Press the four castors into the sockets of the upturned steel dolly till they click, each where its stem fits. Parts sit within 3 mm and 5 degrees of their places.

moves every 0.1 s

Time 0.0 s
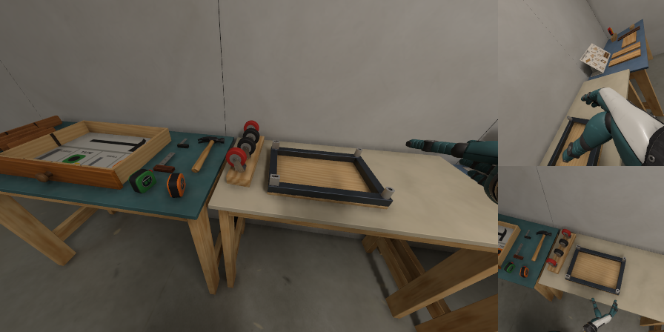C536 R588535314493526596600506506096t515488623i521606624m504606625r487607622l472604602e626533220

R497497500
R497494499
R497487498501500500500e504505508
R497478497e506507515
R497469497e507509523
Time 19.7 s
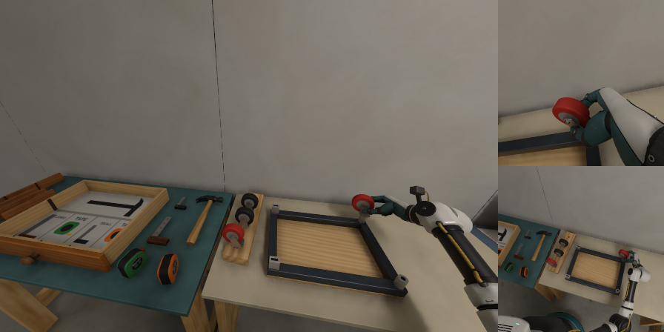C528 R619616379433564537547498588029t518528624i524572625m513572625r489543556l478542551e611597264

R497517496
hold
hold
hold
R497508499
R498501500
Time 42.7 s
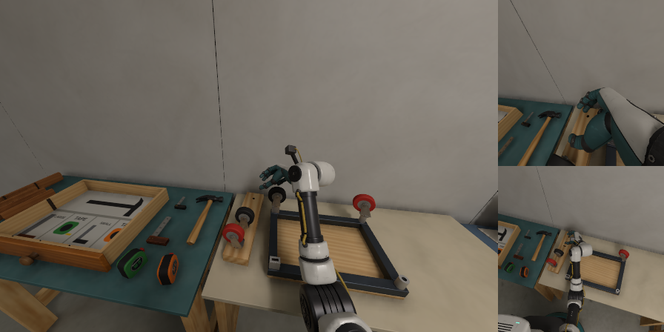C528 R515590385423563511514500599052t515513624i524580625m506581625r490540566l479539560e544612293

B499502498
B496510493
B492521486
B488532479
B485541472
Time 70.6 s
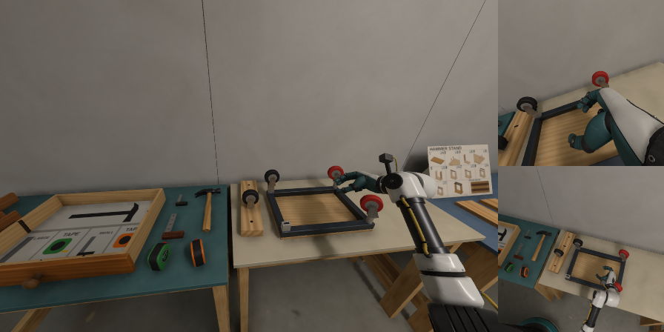C528 R588595388428563528537500593052t515513624i524581625m507580625r490540566l478539560e597601279

R438498512500487500500
R438500513500487500500
R438501513501487500500
R438504513501487500500
R438507513500487500500
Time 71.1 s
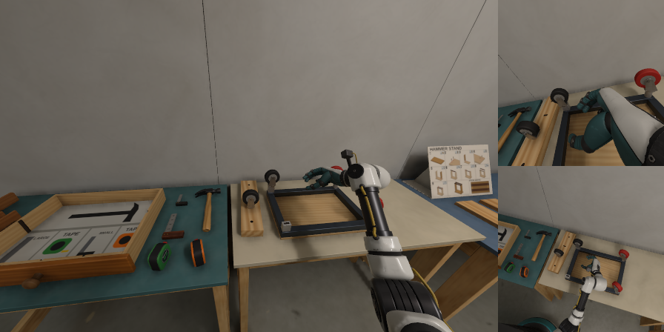C528 R559596393423563512516500599052t515513624i524581625m507581625r490540566l478539560e578603292

R438511513500487500500
R440514512500487500500
R444515510500489500500
R451514509500492500500
R461511506501496500500
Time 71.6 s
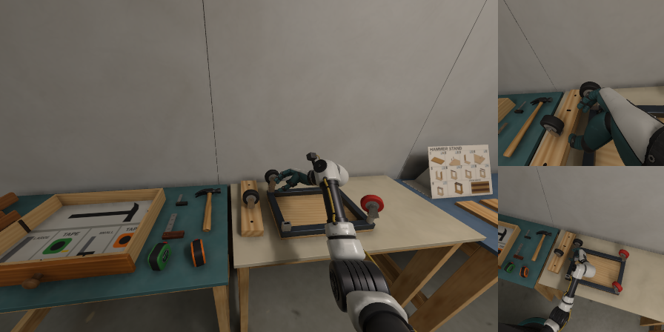C528 R531603399422563497497501600052t515513624i524581625m507581625r490540566l478539560e559600300

R470510504501498500500
R480507501
R486505500
R493502499
hold
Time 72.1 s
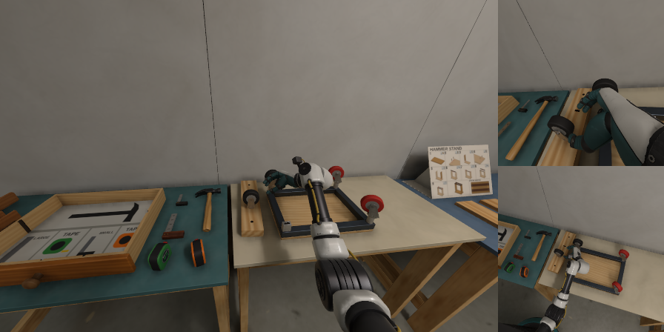C528 R522607400422563496495500600052t515513624i524581625m507580625r490540566l478539560e553601300

hold
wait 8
R493506498500499500500
R486514498
R477523497
R473525497500500499500
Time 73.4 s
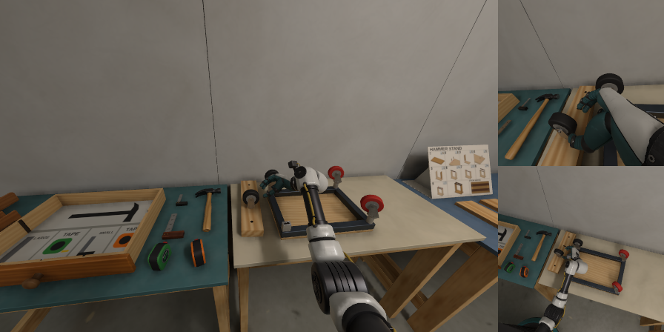C528 R518612400422563495494500600052t515513624i524581625m507581625r490540566l478539560e550603299

R472527497
R474525497
R479521498
R484515498500500500500t500505500i500495500m500495500
R488510498
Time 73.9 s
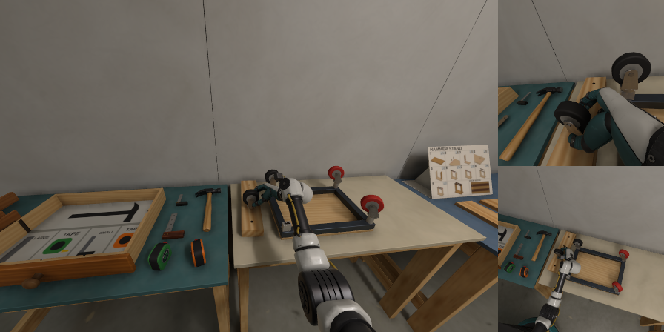C528 R507624399423563495494500600050t516514624i524579626m507579625r490540566l478539560e543606297

R492507498i500495500m500495500
R495502498t499504500i500495500m500495500
Ri500495500m500495500
R499498499t500503500i500495500m500495500
Rt500503500i500494500m500499500
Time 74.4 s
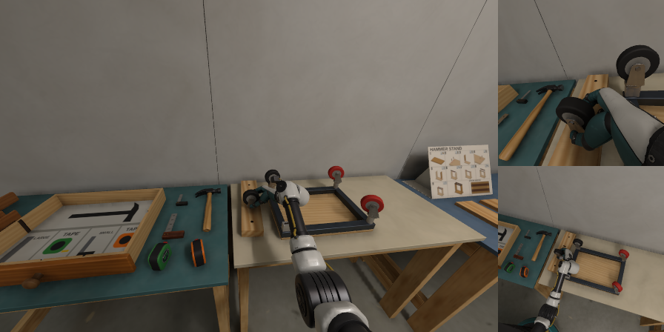C528 R505626399423563495494500600037t515520624i524572626m507572626r490540566l478539560e542607297

Rt500504501i500499500
hold
Rt500503499i500496499m500497499
R499495498t501512497i499489498m499492498r500500498l501500498
R499489498t502521494i498485496m499488496r500500497
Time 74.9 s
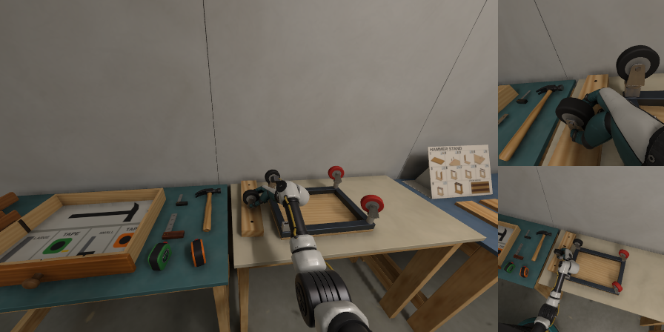C528 R505626399423563495494500600032t515523624i524570626m506570625r490540566l478539560e542607297

R499480498t502524493i498485496m499488496r500500497l501501497
R499470499t504526492i498485496m500487496r500500497
R501468498m500488496r500500497l501500497
R503472495r500500497l500500498
R510477490500499500500r500500497l500500498
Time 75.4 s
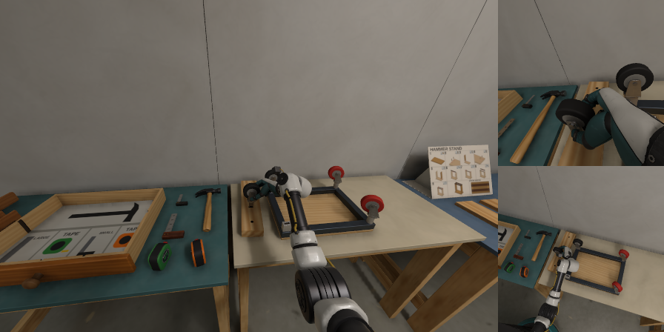C528 R505616398423563495494500600030t513523624i523568626m506569625r490540561l479539555e542605298

R517479483500498500500r500501497l500500498
R527480475500497500500
R534480467500497501500t505525493r500501498l500501498
R537481464500497501500
R536483465500496501500
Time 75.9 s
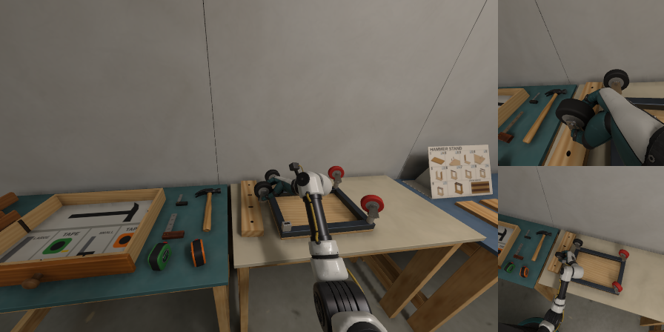C528 R518607387422563492490500600030t514523624i523568626m506569625r490541557l478540552e554612293

R531487470r500501499l500501499
R524491476500497500500
R517494482
R512497487
R507498492
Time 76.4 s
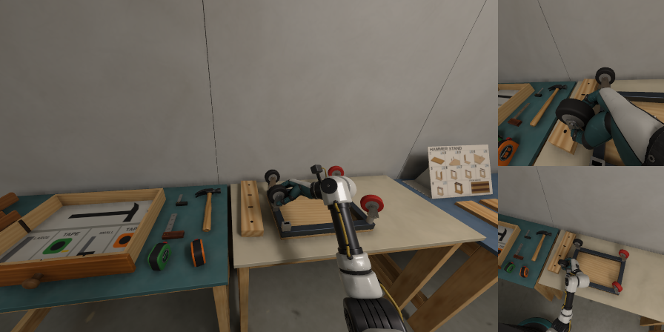C528 R529604376423563490487500599030t515523624i523568626m506569625r490542557l478541551e567615287

hold
R500498498
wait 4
R499497499
hold
hold
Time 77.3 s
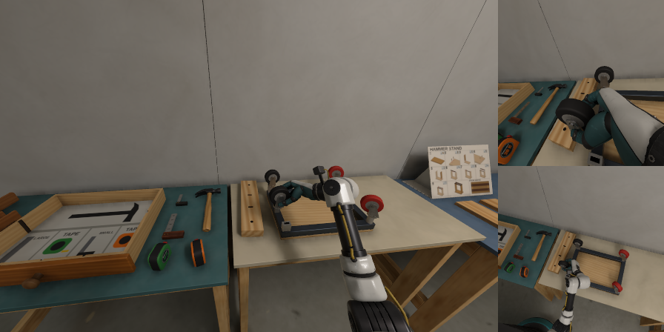C528 R530604375423563490487500599030t515523624i523568626m506569625r490542557l478541551e569615286

hold
R505498493
R511498487
R516499481499500499500
R517499480
R514502483499500499500
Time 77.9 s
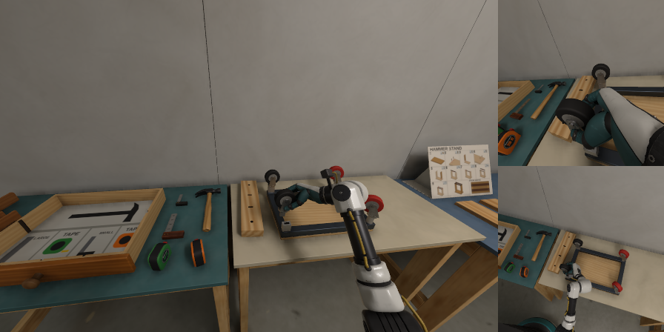C528 R535604370423563489487501599030t515523624i523568626m506569625r490542557l478541551e576616281

R511505487
R505507493
R502506496
R500505499
R499505499
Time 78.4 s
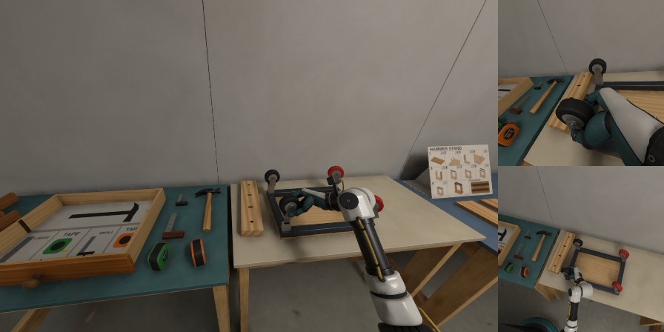C528 R539608367423563489487501599030t515523624i523568626m506569625r490542557l478541551e581617277

R499505499
R499505498
hold
hold
hold
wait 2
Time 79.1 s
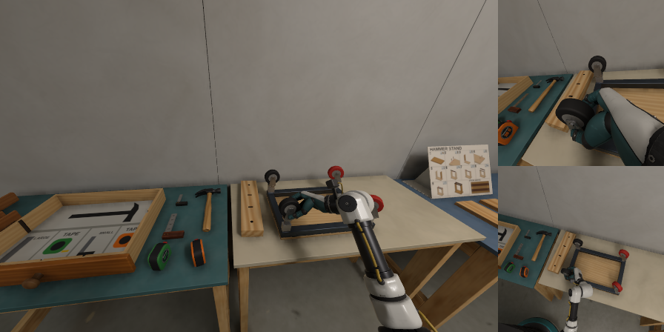C528 R539611367423563489487502599030t515523624i523568626m506569625r490542557l478541551e581618276

R499503499t505539484i498478493m499482493
R499509499t507551473i497471489m499475489
R499514499t508552471i496471488m499475488r499501499
R500513499t508553470i494470488m498474488
R499510499t508553470
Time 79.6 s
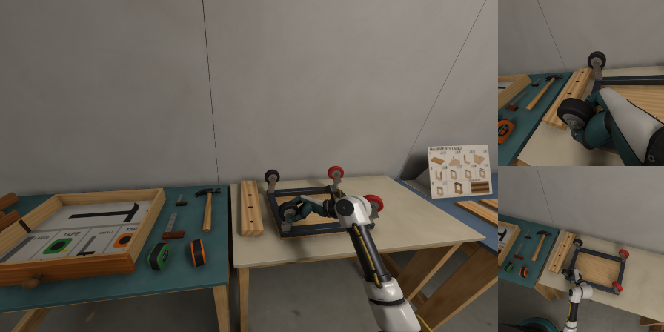C528 R538616367423563489487501599029t514524624i520568626m501568625r490543556l478541551e580620275

R500506498i500468486
hold
hold
Rt506553470i494470487
hold
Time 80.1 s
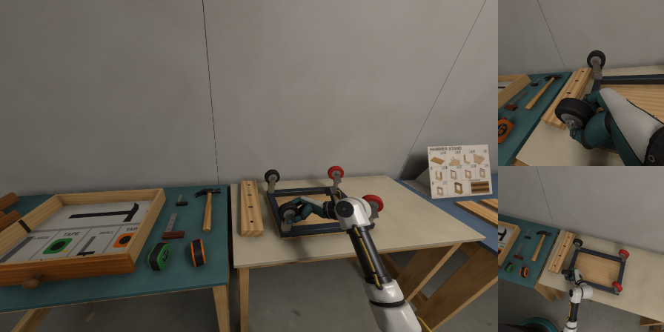C528 R539617367423563489487501599029t517523624i525567626m499567625r489543556l478541551e581620274

hold
R499502498t501530490i498484495m505485494
R499504498t501500500i501500500m501500500
Rt500498500i502502500m499502500
R498504498t500496500i501504500m498504500
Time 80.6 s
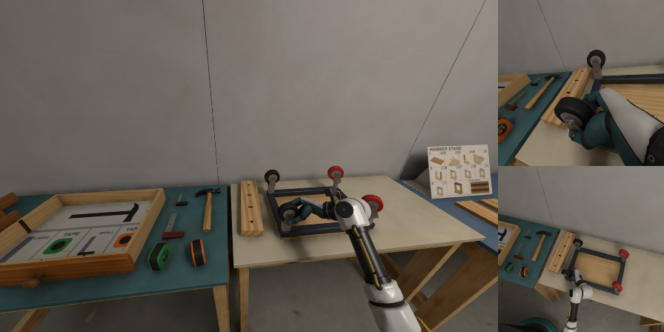C528 R539618367423563489487501599034t517521625i525570626m499569625r489543556l478541551e580621274

R498502498t499491499i500509499m499510500r500499502l500500502
R500498498t498488499i499513499m503516500r501497503l500499504
R504492499t498493500i499508500m504509500r500499505l500499503
R509486500t499499500i499503500m504502500r500499503l501498505
R516479501m504498500r500500502
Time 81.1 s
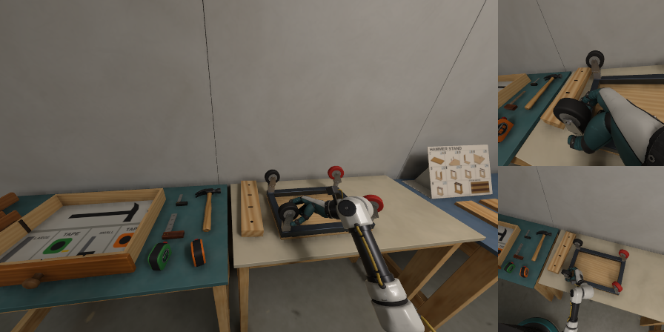C528 R541615367423563489487501599055t515511624i524581625m503581625r490541561l478540557e582620274

R521473502m503498500r500500502
R525468502r500500502l501500502
R525464502t500501500r500500502
R523466501r500500502
R518470501r500500502
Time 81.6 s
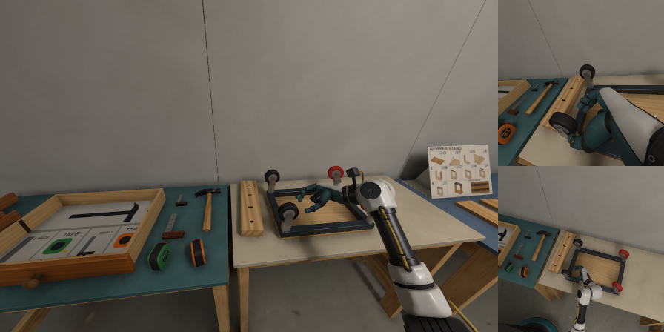C528 R553601368423563489487501599052t516513624i524581625m506580625r490541564l479539559e591610277

R513478501r500500502
R508483501
R504490500
hold
hold
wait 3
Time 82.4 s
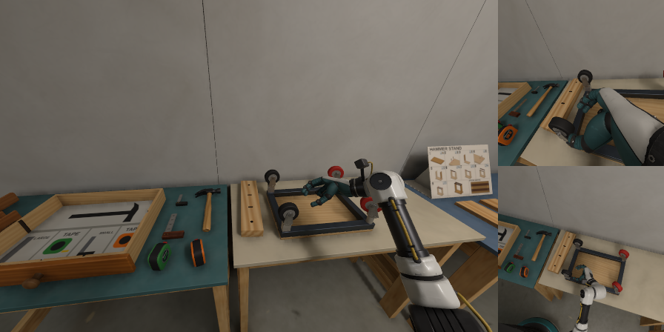C528 R556596369423563489487502599052t516513624i524581625m506580625r490541565l479539559e593605279

hold
R493499497
R485498495
R475498493
R467497492
R458497490
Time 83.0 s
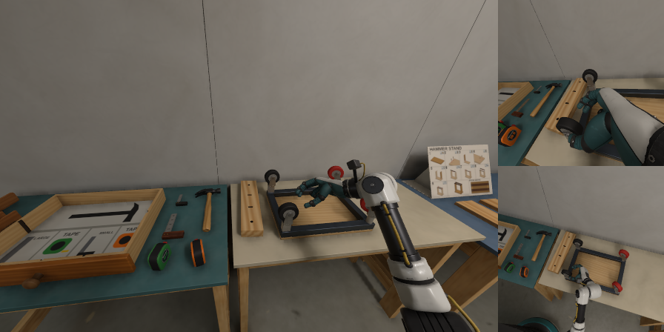C528 R548596367423563489487501599052t516513624i524581625m506580625r490541565l479539559e589609280

R453496488501500500500
R453496488
R459496489
R467497492
R474498493
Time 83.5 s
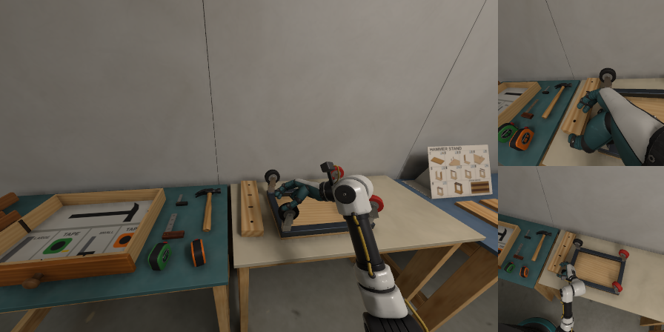C528 R530595363423564490487501599052t516513624i524581625m506580625r490541565l479539559e574617282

R483501495
R489502497501500501500
R495503498
hold
hold
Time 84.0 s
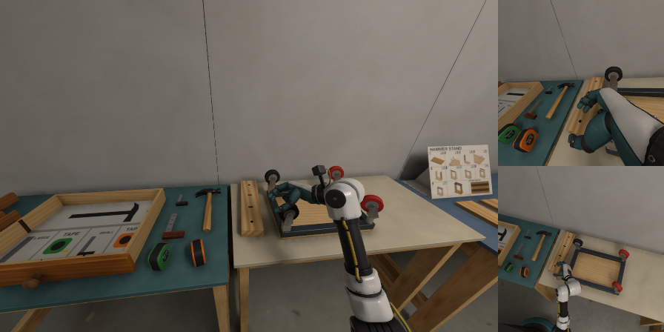C528 R524596361423563490487500599052t516513624i524581625m506580625r490541565l479539559e569620281

hold
R499503499
R499509499
R499513498
R500514497
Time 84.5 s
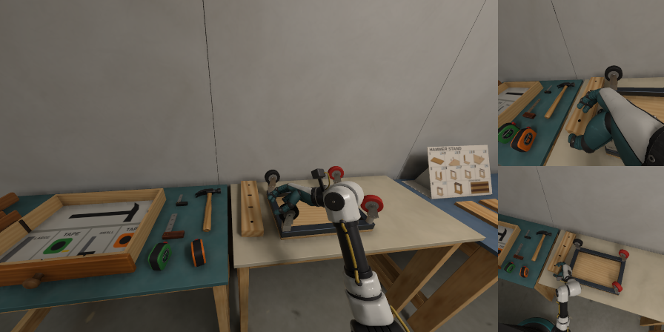C528 R524598362423563491487498599052t516513624i524581625m506580625r490541565l480539559e569621280

R500518497l499500501
R500521497
Rr500500501l499500501
R499518498l499500501
Rl498500501
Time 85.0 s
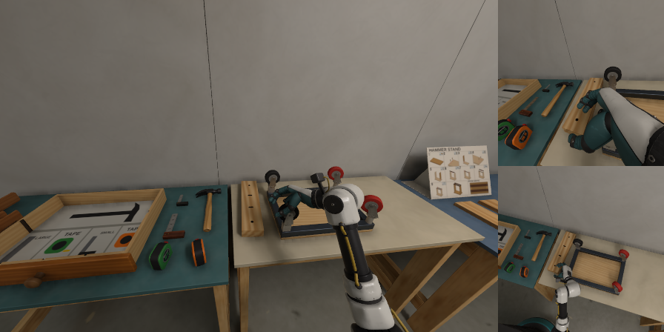C528 R525600362426567493486495599052t516513624i524581625m506580625r491540566l480539559e570622280

Rl497500501
Rr501500500
Rl497500501
hold
R496514499r501500500l497500501
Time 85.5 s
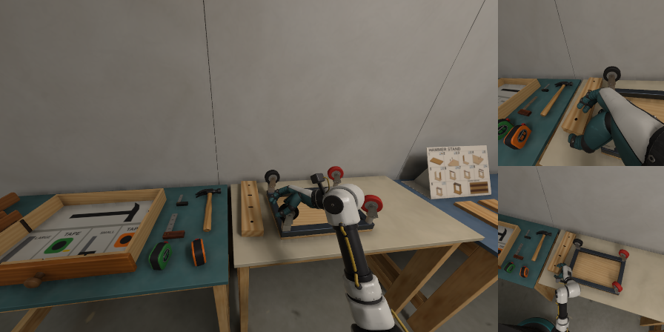C528 R525600362426567493487495599052t516513624i524581625m506580625r491540566l479539560e570622280

R496505500
R496495501
R496486502l497501501
R496479502497500504500l497501501
R497481500l499500500
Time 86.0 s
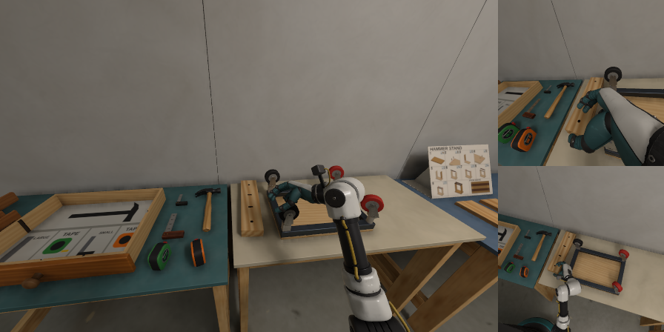C528 R524595361424564490487500599052t516513624i524581625m506580625r492540566l475539560e569620281

Rl501500499
hold
hold
Rr499500500l501500500
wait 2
R498499499l501500500
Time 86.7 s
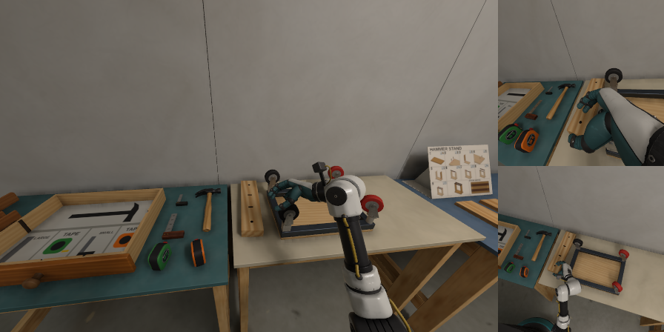C528 R524594361423563490487500599052t516513624i524581625m506580625r491540566l477539560e569619282

hold
Rl501500500
Rr499500500l501500500
Rl501500500
hold
R502495499
R507489500
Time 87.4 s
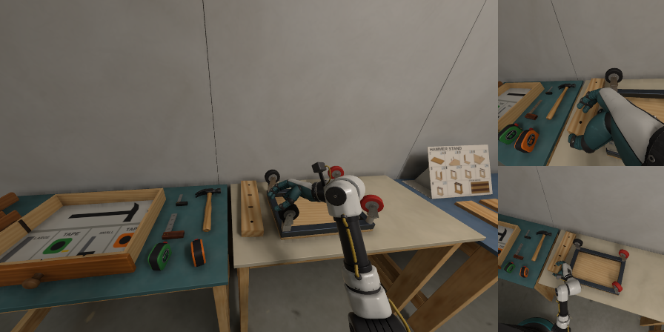C528 R524594361423563490487500599052t516513624i524581625m506580625r490540566l479539560e569619282

R515481501
R521473502
R527464502
R530455503
R530450503
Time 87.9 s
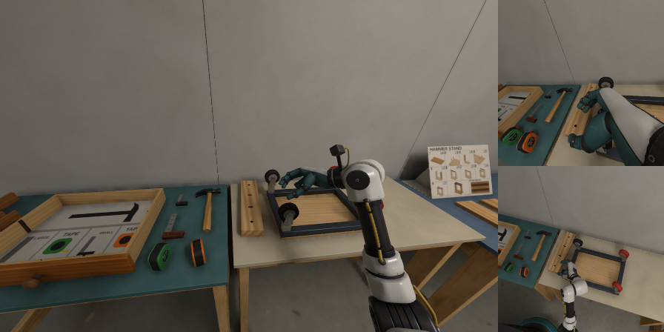C528 R534581363423563490487500599052t516513624i524581625m506580625r490540566l479539560e580609287

R528450502
R522455501
R516463501
R510472500
R507480500
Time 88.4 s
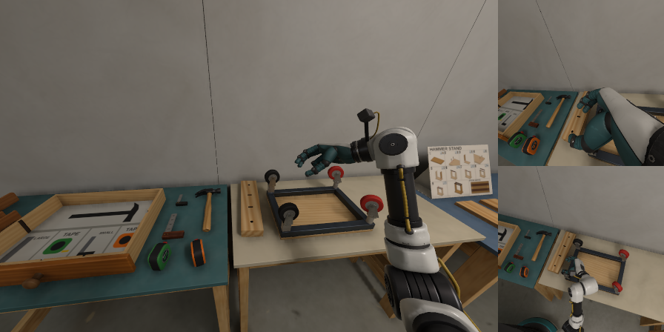C528 R545561364423563490487500599052t516513624i524581625m506580625r490540566l479539560e585594293

R504487499
hold
hold
hold
hold
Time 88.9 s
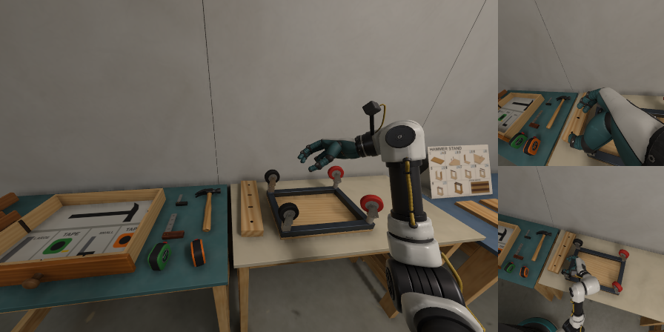C528 R546558364423563490487500599052t516513624i524581625m506580625r490540566l479539560e586592294

hold
hold
hold
hold
hold
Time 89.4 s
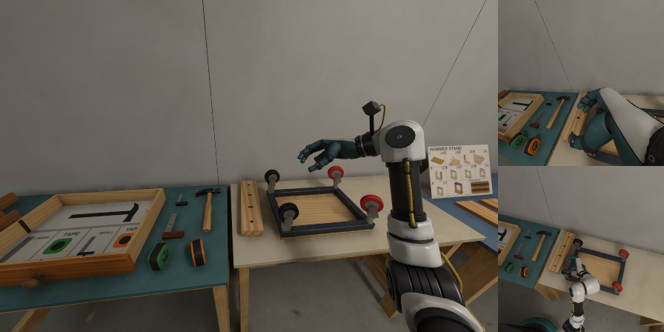C528 R546559364423563490487500599052t516513624i524581625m506580625r490540566l479539560e586592294

done
